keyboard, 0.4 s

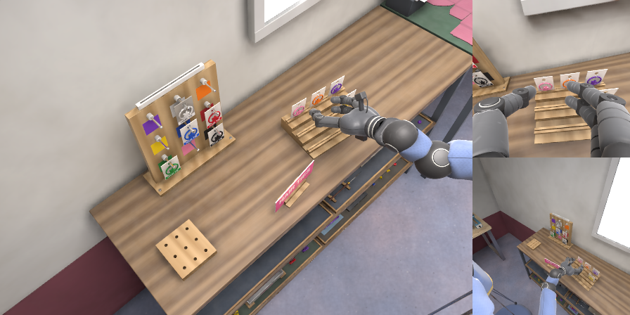R 215 916 761, -51 46 73, 86 17 49, 55, tips 0 -40 177, 15 38 178, -15 38 178. Base. Camera 1069, -4 83 55, 100 5 0

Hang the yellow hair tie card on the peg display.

> d87 f21 w38 e1
